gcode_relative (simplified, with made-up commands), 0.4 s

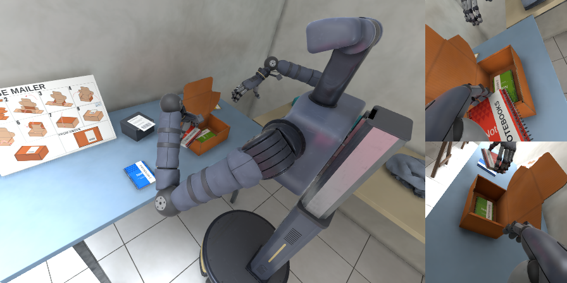R 433 -297 172, -1 0 -100, 36 93 0, 96, tips 15 -32 111, 21 125 112, 4 126 113, -13 126 109, -30 122 88. L 436 141 147, 0 1 -100, -28 96 1, 96, tips 15 23 117, 21 -116 119, 4 -116 120, -12 -116 117, -29 -107 100. Base. Camera -30 614 703, 43 -62 -65, -73 -67 15

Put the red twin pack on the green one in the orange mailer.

T2 G91 G1 X15.7 Y-96.7 Z-8.4 A-0.3 B-0.4 C-12.5 S96.0
T2 M100 (thumb) 0.6 1.6 0.0
T2 M100 (ring) -0.7 1.1 -0.1
